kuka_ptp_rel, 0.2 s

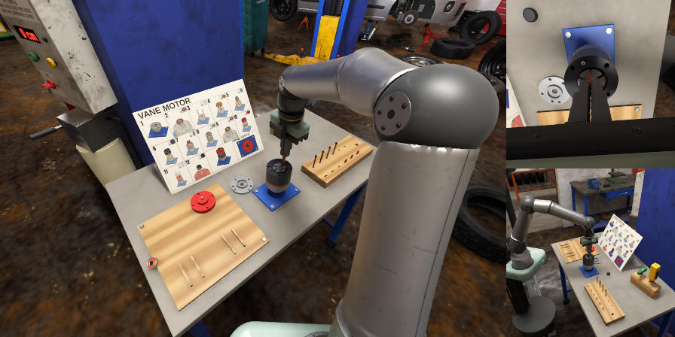R joints 11 24 25 93 -10 66 66, 555 74 176, -1 1 -100, -76 -65 0, 2. Torso joints 489. Base. Head 2 45. Camera 14 153 645, 70 3 -71, 4 -100 0

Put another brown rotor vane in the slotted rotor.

PTP_REL {A1 -0.14, A2 0.37, A3 -0.17, A4 0.60, A5 -0.17, A6 -0.95, A7 0.15}
GRIP(0.0)
